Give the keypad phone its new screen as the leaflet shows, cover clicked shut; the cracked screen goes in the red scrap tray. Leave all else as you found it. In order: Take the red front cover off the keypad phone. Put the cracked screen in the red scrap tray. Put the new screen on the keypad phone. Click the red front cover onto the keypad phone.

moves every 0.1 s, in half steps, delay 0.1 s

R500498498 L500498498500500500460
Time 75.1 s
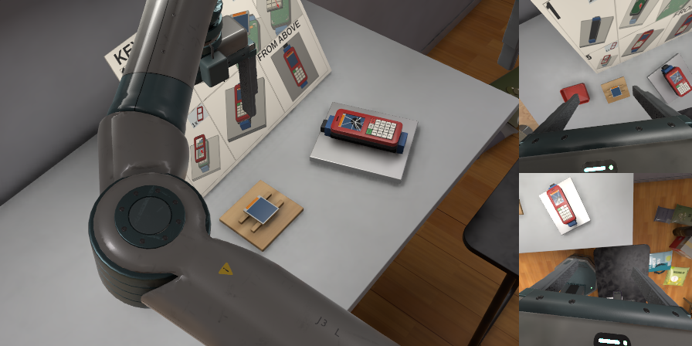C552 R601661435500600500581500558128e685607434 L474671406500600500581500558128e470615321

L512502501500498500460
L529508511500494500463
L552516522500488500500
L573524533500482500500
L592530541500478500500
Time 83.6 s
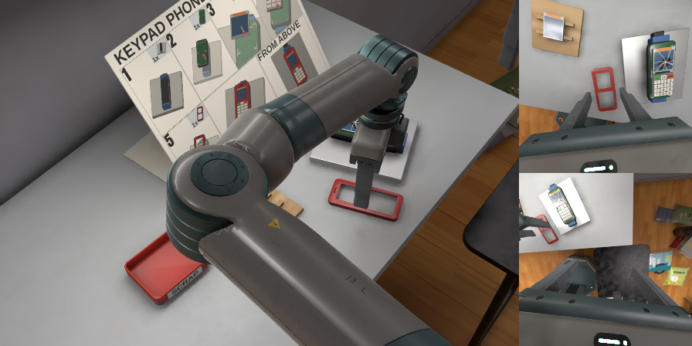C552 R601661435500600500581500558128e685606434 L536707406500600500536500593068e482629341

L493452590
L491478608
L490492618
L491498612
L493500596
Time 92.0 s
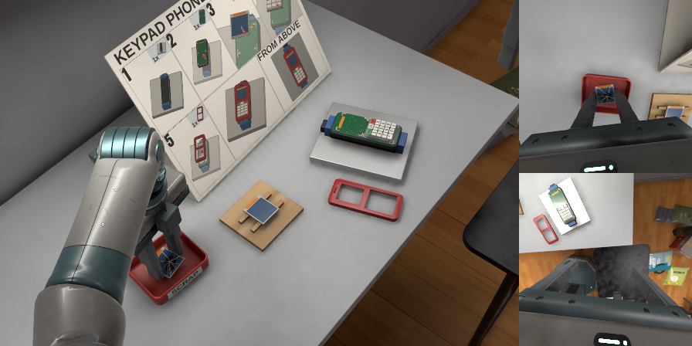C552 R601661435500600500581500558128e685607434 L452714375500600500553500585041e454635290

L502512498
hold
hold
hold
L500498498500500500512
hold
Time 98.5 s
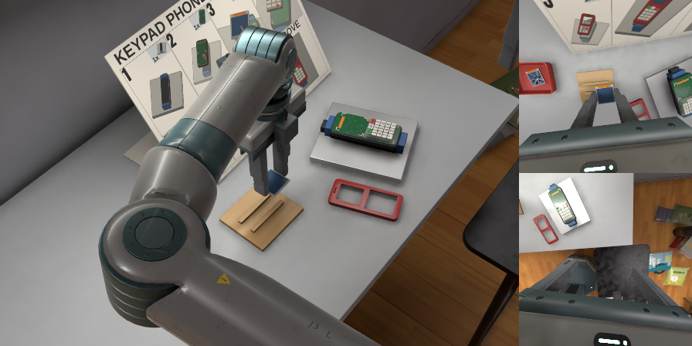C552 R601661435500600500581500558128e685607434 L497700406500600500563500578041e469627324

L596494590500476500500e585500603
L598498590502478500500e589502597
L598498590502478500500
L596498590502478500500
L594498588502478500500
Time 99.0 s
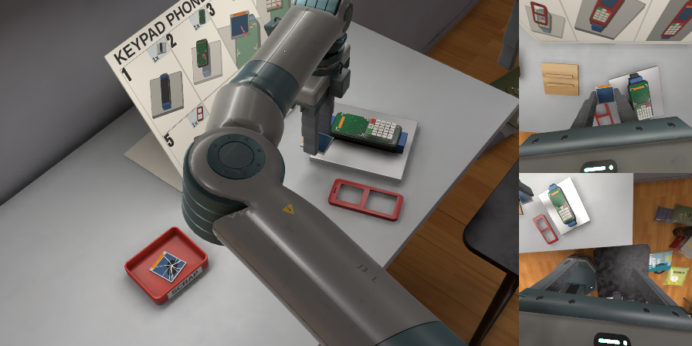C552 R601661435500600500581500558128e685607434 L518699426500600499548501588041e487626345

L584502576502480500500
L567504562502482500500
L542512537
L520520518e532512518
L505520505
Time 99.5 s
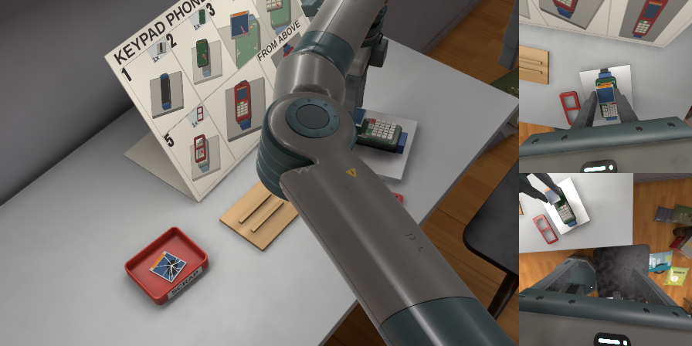C552 R601661435500600500581500558128e685606434 L533701440500600499537501593041e506629359

L500514498502500500500
hold
hold
hold
hold
hold
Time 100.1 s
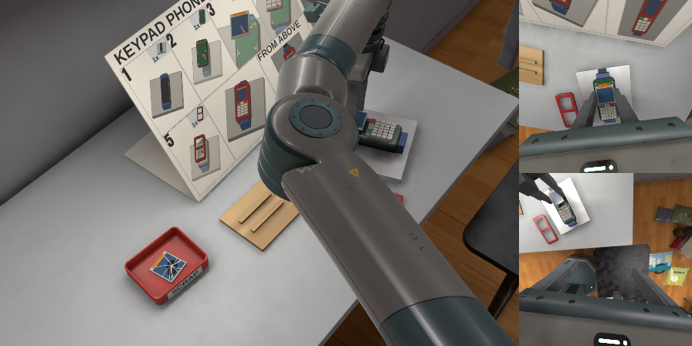C552 R601661435500600500581500558128e685606434 L534703441500600500536500593041e507630360

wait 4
L498498496
hold
hold
hold
L498502496
L498508496
L498512496
L498512496
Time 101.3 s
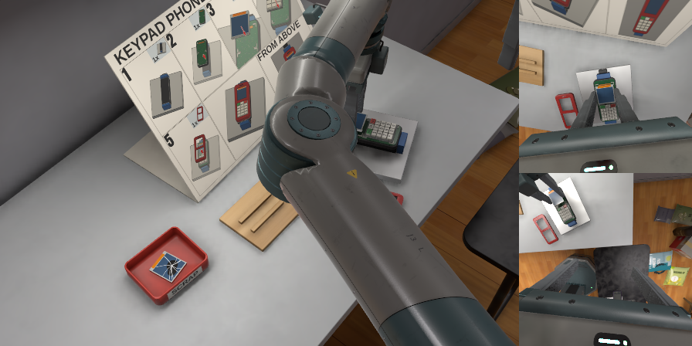C552 R601661435500600500581500558128e685606434 L533704441500600500536500593041e507630360

L498510498
L500508498
L498508496
L498510496
L498514496
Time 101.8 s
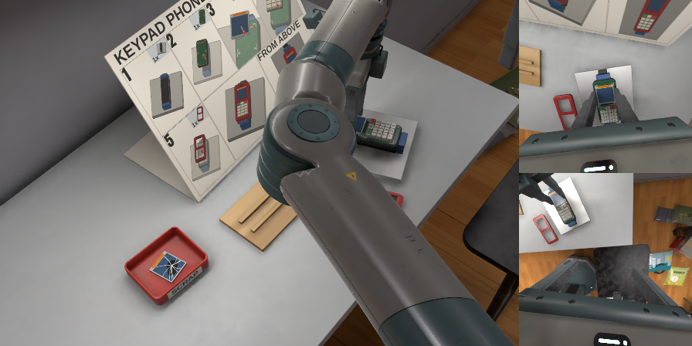C552 R601661435500600500581500558128e685606434 L533706441500600500536500593041e507632360

L498518496
L498520496
hold
L498516496
R498498498 L498510496
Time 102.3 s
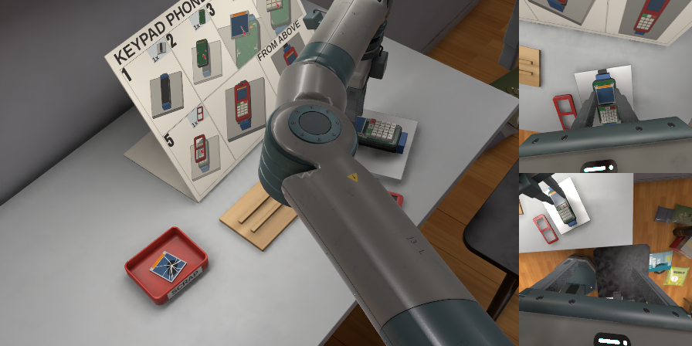C552 R601661435500600500581500558128e685606434 L534707441500600500537500593041e507632360

L498506496
L498500496
L498498496
L498496496
hold
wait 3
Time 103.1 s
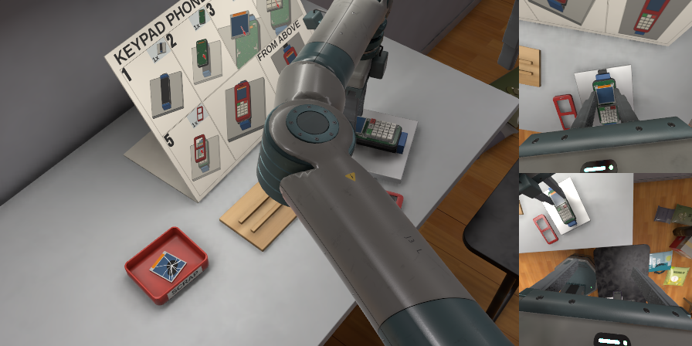C552 R601661435500600500581500558128e685606434 L534707441500600500537500593041e507632360

hold
L498496496500500500529
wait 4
L498496496
hold
hold
hold
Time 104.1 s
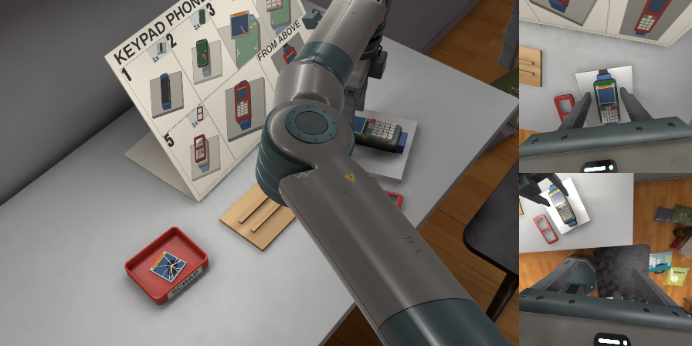C552 R601661435500600500581500558128e685606434 L533706441500600500537500593070e506632360

hold
L500492496
L500482496
L499468490
L501458478
L502460450
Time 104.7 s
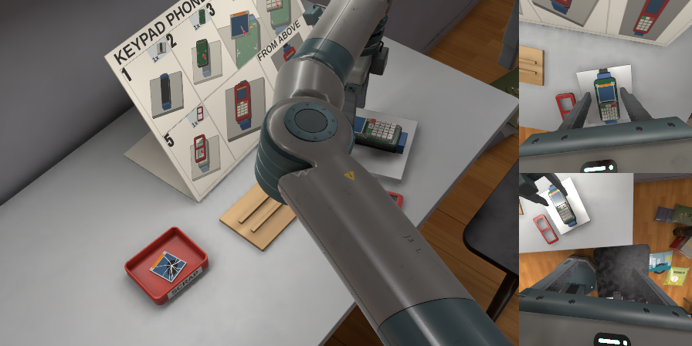C552 R601661435500600500581500558128e685606434 L533703440500600500537500593070e506631359

L506474418e438474458
L507488392e424474445
L508494380
L511506376
L510518380
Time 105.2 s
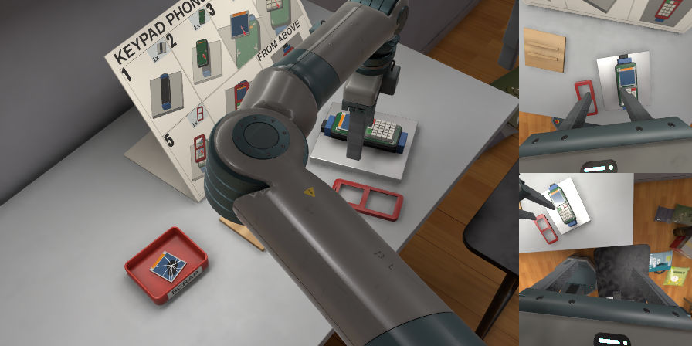C552 R601661435500600500581500558128e685607434 L535699421500600501537499593070e493624349

L508536400
L506552430
L504556462
L500548482
L501534492
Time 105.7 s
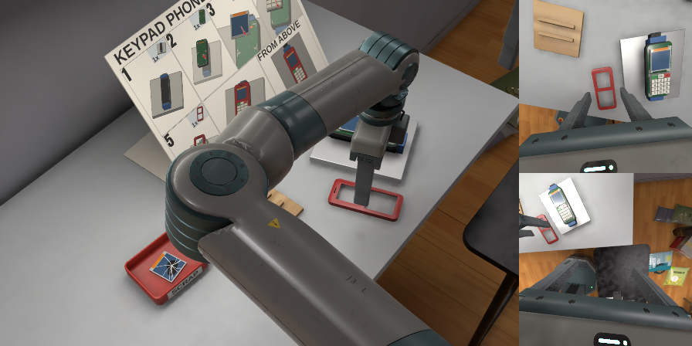C552 R601661435500600500581500558128e685607434 L536708405500600500537500593070e482627341

L500518496
L500510496
hold
hold
hold
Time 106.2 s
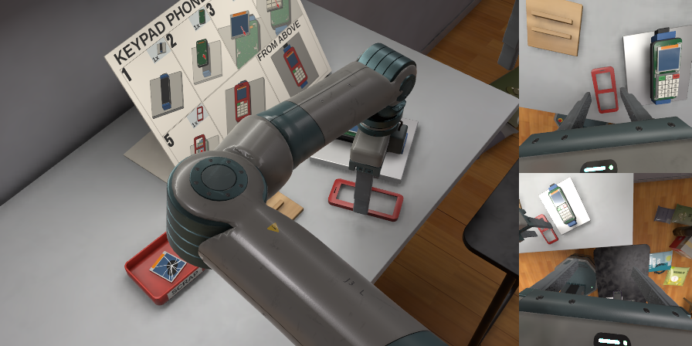C552 R601661435500600500581500558128e685607434 L536712405500600500537500593070e482631341

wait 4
L500504498e505496505
L500510498e502502502
L500516498
L498518498
L498518498
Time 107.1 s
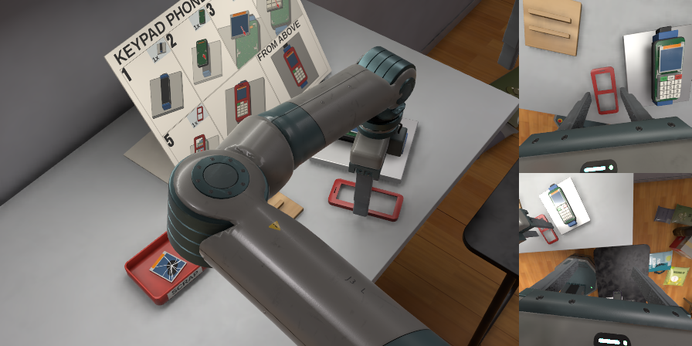C552 R601661435500600500581500558128e685606434 L536714405500600500537500593070e482631341

L500514498
L500510498
L500508498
hold
hold
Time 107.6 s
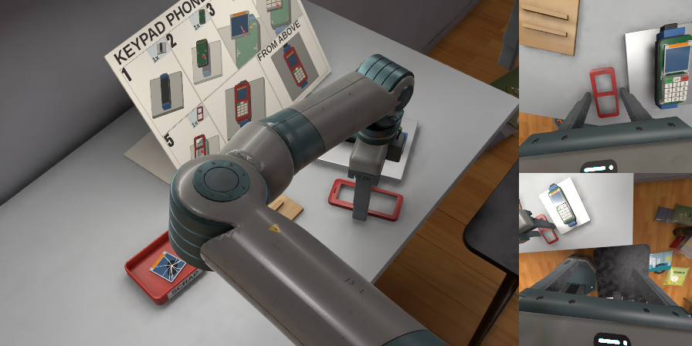C552 R601661435500600500581500558128e685606434 L536717405500600500537500593070e482633341

hold
hold
L500498496500500500460
L500498498500500500460
L500498498500500500460
L498498498500500500490
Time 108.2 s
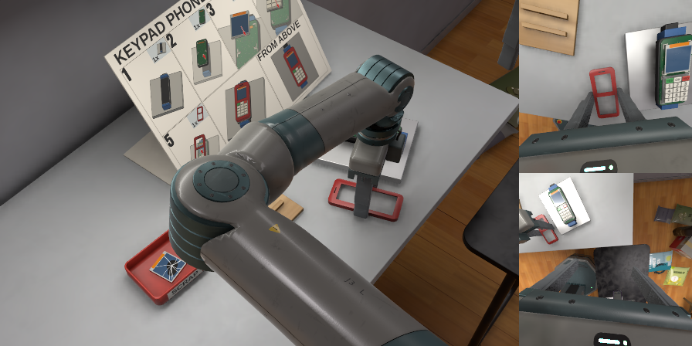C552 R601661435500600500581500558128e685606434 L536717405500600500537500593055e482633341

L498498498500500500490
L498498498500500500490
L500496498
L500490496
L500476496
L500460498
L500438504
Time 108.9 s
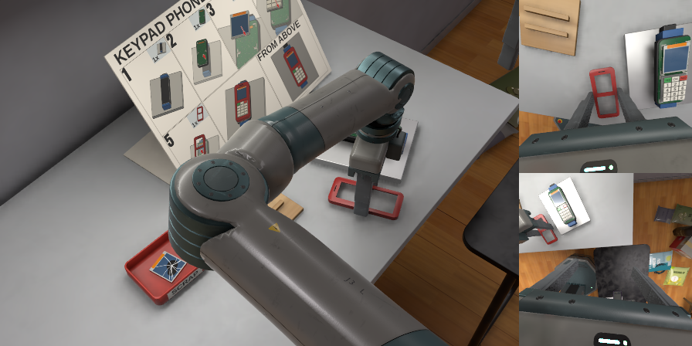C552 R601661435500600500581500558128e685606434 L536715405500600500537500593055e482632341

L503418512
L505416539
L509434574e551470542
L512460604e575486563
L514482622
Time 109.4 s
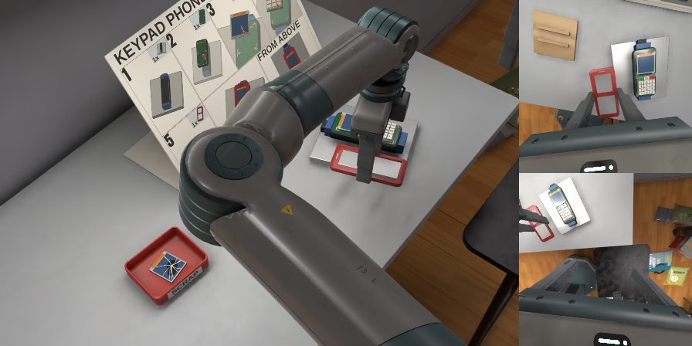C552 R601661435500600500581500558128e685606434 L537701414501600499537501593055e486625344

L512492618
L510498604504500502500
L507504575
L505514547
L501518522
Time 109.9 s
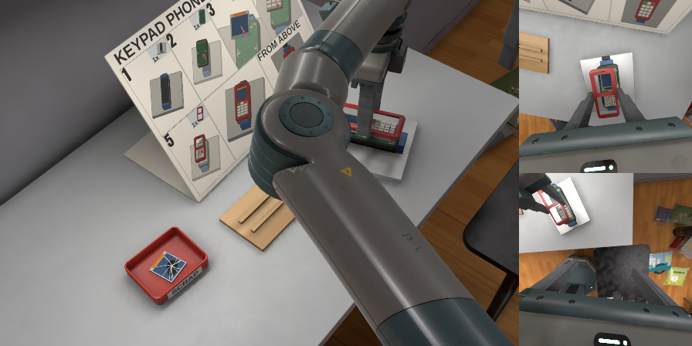C552 R601661435500600500581500558128e685606434 L540700436500600499537501593055e504627358

L499516508
hold
L498504498
hold
hold
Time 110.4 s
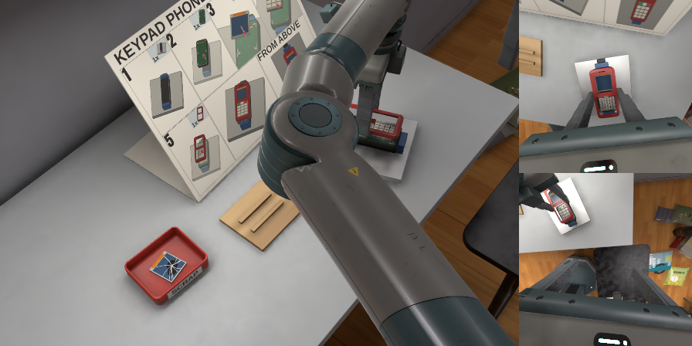C552 R601661435500600500581500558128e685606434 L540702438500600500537500593055e507629360

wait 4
L500502496
L502508496
L502512496
L502514498
L500514498
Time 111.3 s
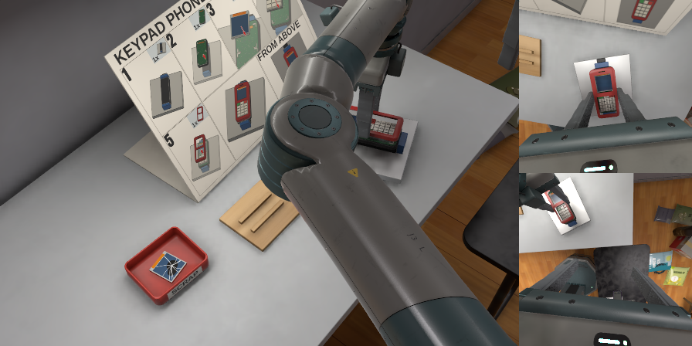C552 R601661435500600500581500558128e685606434 L540704438500600500537500593055e507630360

L500512498
L498510496
L498508496
hold
L500502498
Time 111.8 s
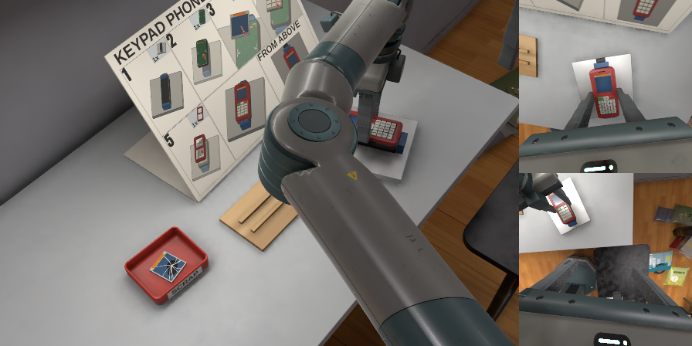C552 R601661435500600500581500558128e685606434 L540707438500600500537500593055e507632360

hold
hold
L500506498
L500512498
L500516496
L500520496
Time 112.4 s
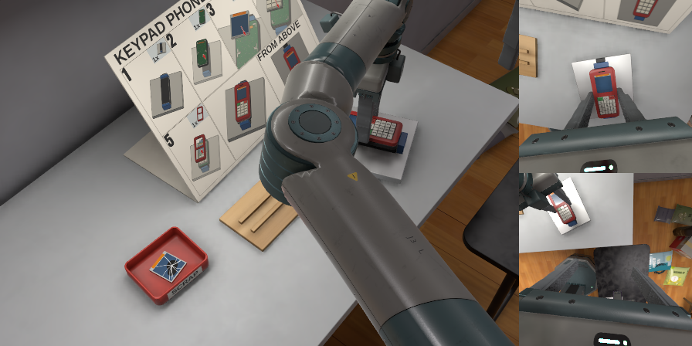C552 R601661435500600500581500558128e685606434 L540707438500600500537500593055e507632360

L500524496
hold
L500524496
hold
L500518496
L500512496
L500506496
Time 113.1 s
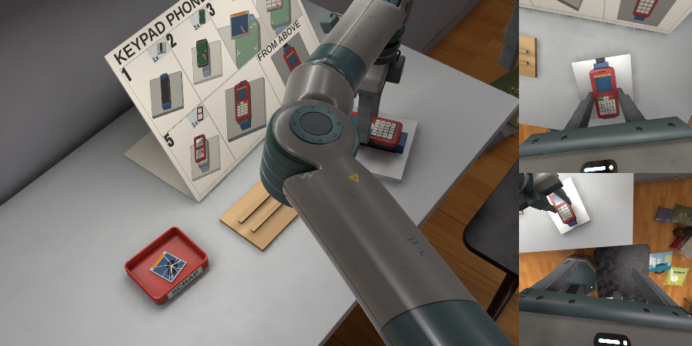C552 R601661435500600500581500558128e685607434 L540707438500600500537500593055e507633360

L500500496e502494498
L500496496
hold
L500494496
hold
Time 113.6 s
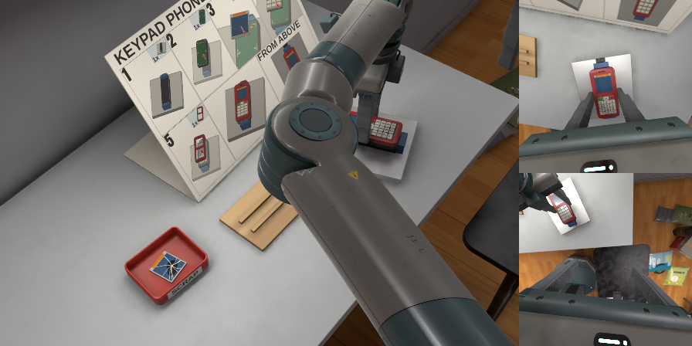C552 R601661435500600500581500558128e685607434 L540707438500600500537500593055e507631360

hold
hold
hold
L500498496
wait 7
L500498496500500500540
L500498496500500500540
L498498498500500500533
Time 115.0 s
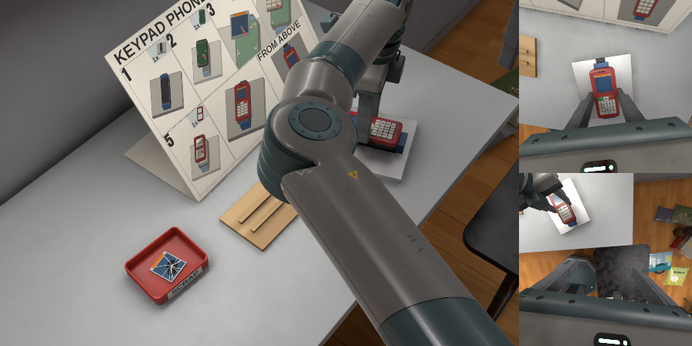C552 R601661435500600500581500558128e685607434 L540707438500600500537500593067e507631360

L498498498
hold
hold
L500494496
L500484496
L498468496
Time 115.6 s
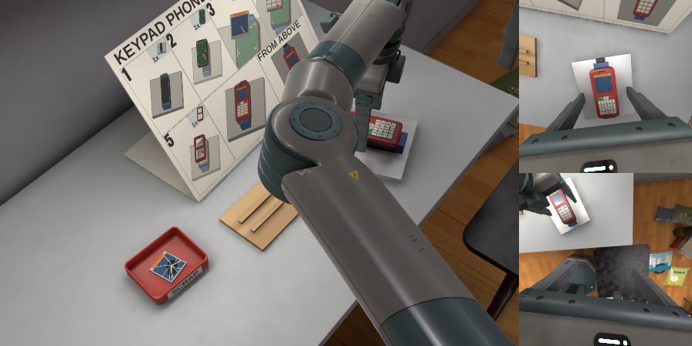C552 R601661435500600500581500558128e685607434 L540707438500600500537500593100e507631360

L498444498
L500426498
L500416498
L500420496
L500436496e512464499
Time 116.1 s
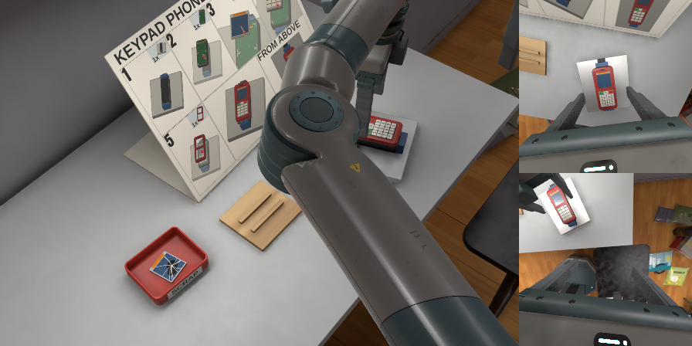C552 R601661435500600500581500558128e685607434 L540696438500600500537500593100e507625359

L500452496
L500470496
L498482498
L500490498
hold
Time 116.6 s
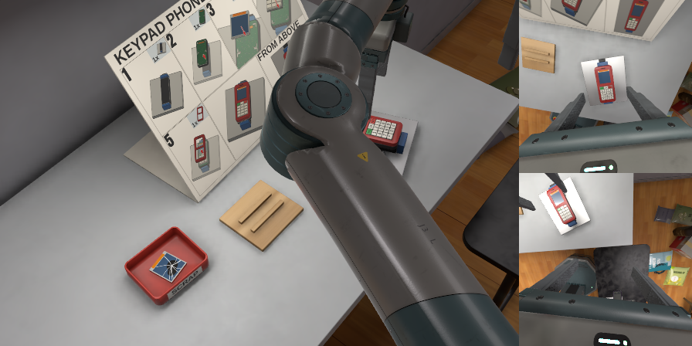C552 R601661435500600500581500558128e685607434 L540686438500600500537500593100e508619359

hold
hold
L498498496
hold
hold
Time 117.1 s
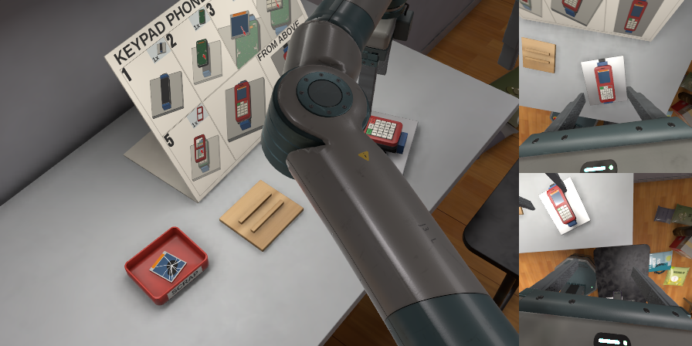C552 R601661435500600500581500558128e685607434 L540685438500600500537500593100e509619359

hold
hold
hold
hold
hold
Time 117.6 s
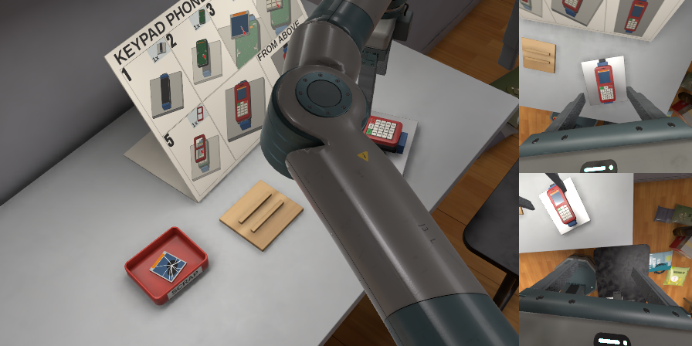C552 R601661435500600500581500558128e685607434 L540685438500600500537500593100e508619359

done
